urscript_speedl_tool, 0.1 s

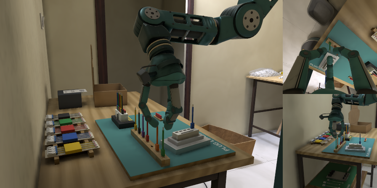R 51 178 508, 0 100 0, -47 0 88, 21, tips 0 -19 153, 16 9 153, -16 9 153. Base. Camera 302, 0 21 98, 100 1 0

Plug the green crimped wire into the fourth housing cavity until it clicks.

speedl(in_tool([-0.002, 0.000, 0.051, 0.00, 0.00, 0.00]), a=5)
rq_move(236)
set_thumb([0.000, 0.009, 0.000])
set_index([-0.015, -0.003, 0.001])
set_middle([0.000, 0.000, 0.000])
set_base([0.000, 0.000, 0.00])
